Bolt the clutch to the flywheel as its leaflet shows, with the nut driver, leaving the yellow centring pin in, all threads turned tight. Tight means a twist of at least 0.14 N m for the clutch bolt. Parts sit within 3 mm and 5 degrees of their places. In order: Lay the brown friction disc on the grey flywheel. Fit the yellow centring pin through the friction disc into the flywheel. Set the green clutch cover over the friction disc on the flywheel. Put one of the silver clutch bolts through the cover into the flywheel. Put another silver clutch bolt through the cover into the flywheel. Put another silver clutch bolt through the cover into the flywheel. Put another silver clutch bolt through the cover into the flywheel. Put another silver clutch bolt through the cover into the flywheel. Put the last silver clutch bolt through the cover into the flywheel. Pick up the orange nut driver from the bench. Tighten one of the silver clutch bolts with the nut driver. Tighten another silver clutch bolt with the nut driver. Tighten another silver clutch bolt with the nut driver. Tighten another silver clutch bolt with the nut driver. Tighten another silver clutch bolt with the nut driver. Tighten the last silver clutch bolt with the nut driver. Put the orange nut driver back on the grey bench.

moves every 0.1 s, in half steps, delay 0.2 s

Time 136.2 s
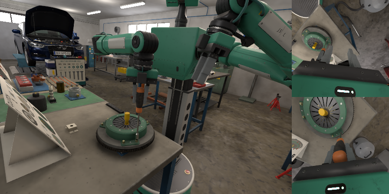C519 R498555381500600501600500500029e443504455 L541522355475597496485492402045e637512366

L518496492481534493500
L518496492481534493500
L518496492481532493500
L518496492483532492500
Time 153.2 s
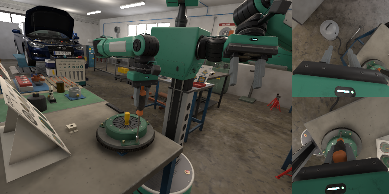C519 R499558381500600501404500471029e444509455 L565520339487587453404500526045e659501378

R502498499497608499500
R502498499497608499500
R502498499496608500500
R500498500496608500500
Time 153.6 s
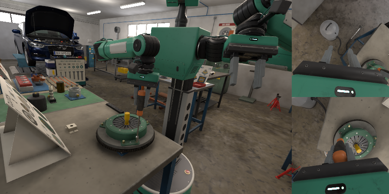C519 R499558381499600501413499549029e446512455 L565520339487587453404500526045e659501378

R500498500497608499500e510522498
R499498498497608499500
R498498501497610499500
R498498501496610500500e498496501
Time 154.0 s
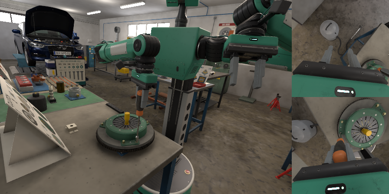C519 R499558380499600501466499594029e447516454 L565520339487587453404500526045e659501378

R498498501496606500500
R498496501497600499500
R499492503497564499500
R499488503
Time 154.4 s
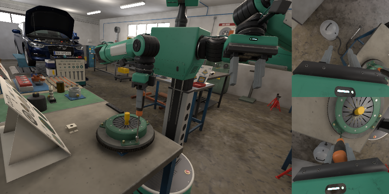C519 R499558380499600501544500590029e447516455 L565520339487587453404500527045e659501378

R501486502
R501486502498494501500
R500492504500458500500
R502496504500418500500
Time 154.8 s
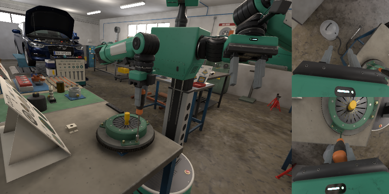C519 R499556380499600500551500586029e447516454 L565520339487587453404500526045e659501378

R502496504500398500500
R503496505500396500500
R503498505500396500500
R501498506500396500500
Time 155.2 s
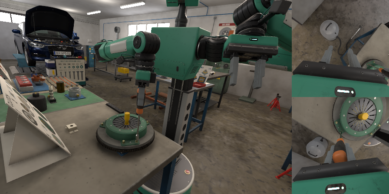C519 R499555380500600500474500597029e446512455 L565520339487587453404500526045e659501378

R501498506500398500500
R500496504500396500500
R501496506500396500500
R499498507500396500500
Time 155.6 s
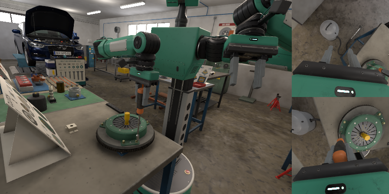C519 R500555380500600499414500551029e445509455 L565520339487587453404500526045e659501378

R498498505500396500500
R498496505500396500500
R498496505500398500500
R498498505500396500500
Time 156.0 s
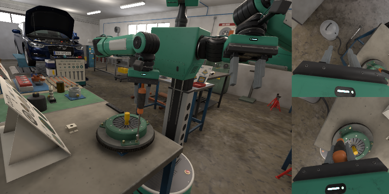C519 R499555381501600499401500485029e444506455 L565520339487587453404500526045e659501378

R498498505501396502500
R497496503501396502500
R497496503502396499500
R497498503502396499500
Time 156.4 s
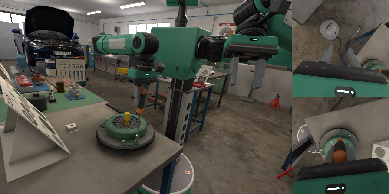C519 R499555381500600500449500414029e443504455 L565520339487587453404500526045e659501378

R497498503500396500500e502502499
R498496501500396500500
R498498501502398499500
R498498501500396500500
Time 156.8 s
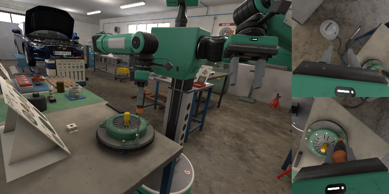C519 R498556381500600500515500401029e443503455 L565520339487587453404500526045e659501378

R498498501500396500500
R498496501500398500500
R500496500500396500500
R500498500500400500500
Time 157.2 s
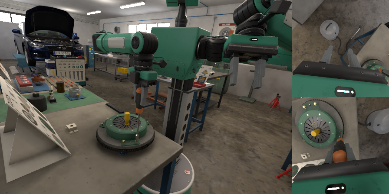C519 R498556381500600501581500441029e443502455 L565520339487587453404500526045e659501378

R501498502501418502500
R499498503501440502500
R500500504500468500500
R500502504
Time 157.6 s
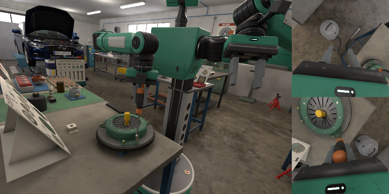C519 R498556380499600501600501502029e444500455 L565520339487587453404500526045e659501378

R499506503
R499510503
hold
hold
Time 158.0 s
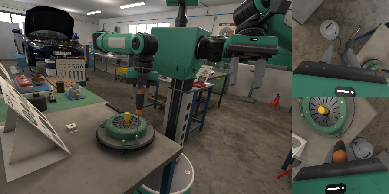C519 R498557380500600501600500503029e444501455 L565519339487587453404500526045e659501378

R499508503
hold
hold
R500500504
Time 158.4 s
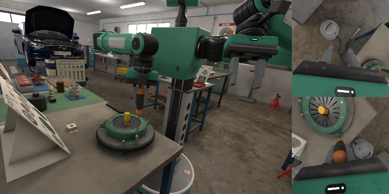C519 R498557380500600501600500503029e444501455 L565520339487587453404500526045e659501378

R500494504
hold
R500496504
R500502504
R500506504500506500500
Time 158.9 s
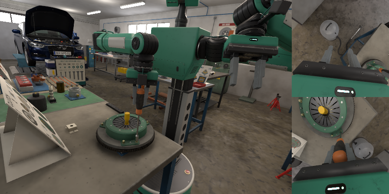C519 R498556380500600501600500503029e443501455 L565520338487587453404500527045e659501378

R500504504500534500500
R500500504500552500500
R499498503500510500500
R501498502500452500500
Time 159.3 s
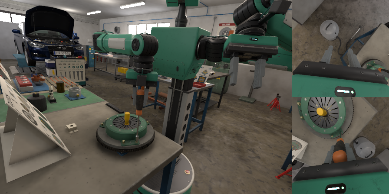C519 R498557380500600501599500487029e443501455 L565520339487587453404500526045e659501378

R501496502500426500500
R501496502500432500500
R501496502498488501500
R500496504498540501500
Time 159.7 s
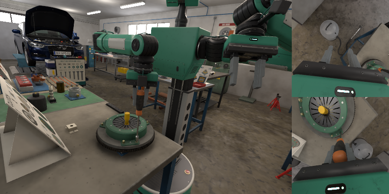C519 R498558380500600501598500519029e444501455 L565520339487587453404500526045e659501378

R500498504498540501500
R499500503500518500500
R499502503500504500500
hold
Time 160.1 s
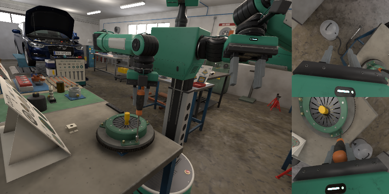C519 R498557380500600501600500504029e444501454 L565519339487587453404500526045e659501378

hold
hold
hold
R500496504498544501500e504514498
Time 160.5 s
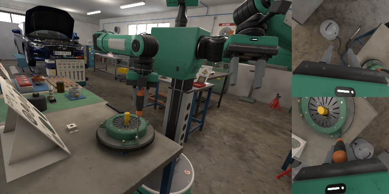C519 R498558380500600501600500503029e444501455 L565520339487587453404500526045e659501378

R500496504498590501500
R500498504497608499500
R501498506497608499500
R501498506497608499500
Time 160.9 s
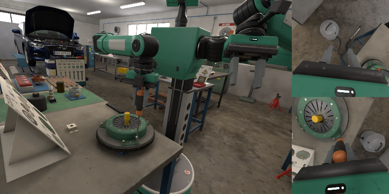C519 R498558381500600501588501452029e444503455 L565520339487587453404500527045e659501378

R502498504499608498500
R502498504499608498500
R504498505497608499500
R504498505497608499500
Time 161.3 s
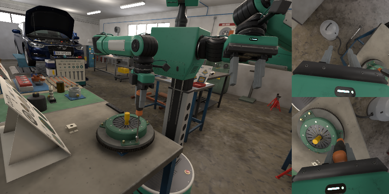C519 R498558381500600501515501401029e443504455 L565520339487587453404500527045e659501378

R503498503497608499500
R503498503497608499500
R503498503497608499500
R503496501497606499500
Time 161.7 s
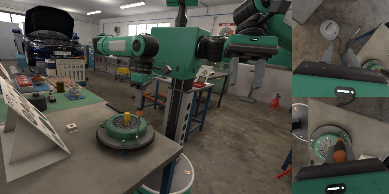C519 R499558381500600501438500421029e444506455 L565520339487587453404500526045e659501378

R503496501497608499500e504518500
R503496501497608497500
R501498502497608499500
R500498500497608499500
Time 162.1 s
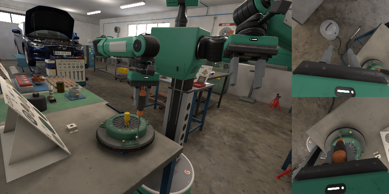C519 R499558381500600500402500481029e444509455 L565520339487587453404500526045e659501378

R500498500497608499500
R500498500497608499500
R500498500497610499500
R500498500497610499500
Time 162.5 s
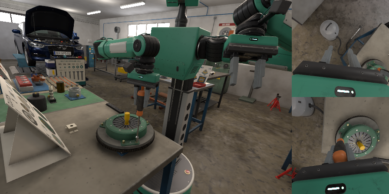C519 R499558380499600500418499558029e445511455 L565520339487587453404500526045e659501378

R500498500497608499500e508520498
R501498502497606499500
R499498503497608499500
R499498503497608499500
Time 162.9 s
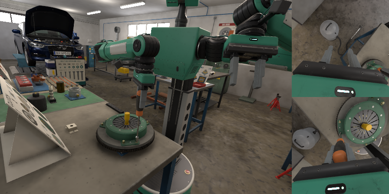C519 R499558380499600501496499600029e446514455 L565520339487587453404500526045e659501378

R499498503497600499500
R499494503497564499500
R499490503
R501484502
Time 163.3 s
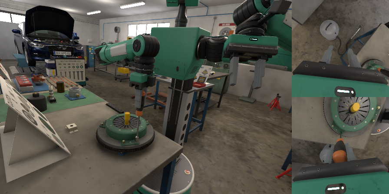C519 R499558380499600501551500586029e447517455 L565520339487587453404500526045e659501378

R501484502500494500500
R502490504500458500500
R502496504500418500500
R500498504500398500500e499490498
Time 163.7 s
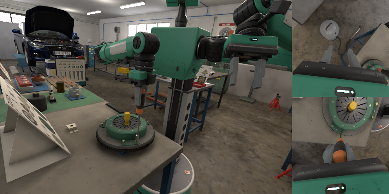C519 R499556380499600500541500591029e447515455 L565520339487587453404500526045e659501378

R500498504500396500500
R502498504500396500500
R502496504500398500500
R503498505500396500500
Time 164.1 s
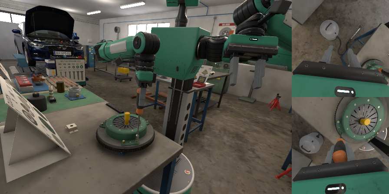C519 R499556380500600500465500594029e446512455 L565520339487587453404500526045e659501378

R501498506500396500500
R498496505500396500500
R498496505500396500500
R501498506500396500500
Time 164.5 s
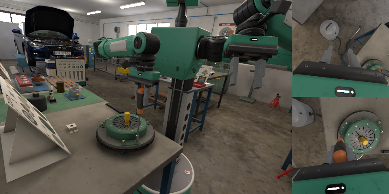C519 R499556380500600499409500542029e445509455 L565520339487587453404500526045e659501378

R500498504500396500500
R498498505500396500500
R498496505502398499500e502500499
R498496505502396499500
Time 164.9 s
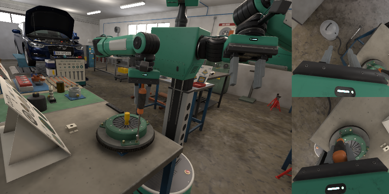C519 R499556381500600499406500466029e444506455 L565520339487587453404500526045e659501378

R498498505500396500500
R497498503500396500500
R497496503500396500500
R499496503500396500500
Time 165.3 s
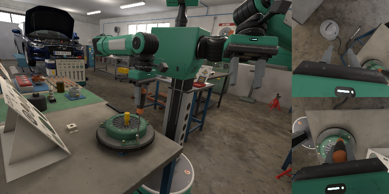C519 R499556381501600500467501406029e443505455 L565520339487587453404500526045e659500378

R499498503500396500500
R498498501500396500500
R498496501500396500500
R498496501500396500500
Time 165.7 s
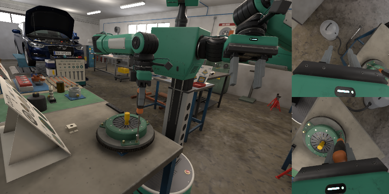C519 R498556381501600500534500406029e443503455 L565520339487587453404500526045e659500378

R499498503501396502500
R499498503501396502500
R500496500502400499500
R500496500502418499500
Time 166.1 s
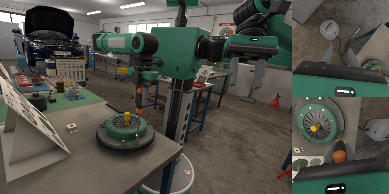C519 R498556381500600501594500466029e443501455 L565520339487587453404500526045e659500378

R499498503500440500500
R500500504500466500500
R500504504
R499508503
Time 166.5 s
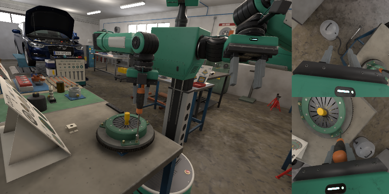C519 R498556380500600501600500504029e444501455 L565520339487587453404500526045e659500378

R499510503
R500506504
hold
hold
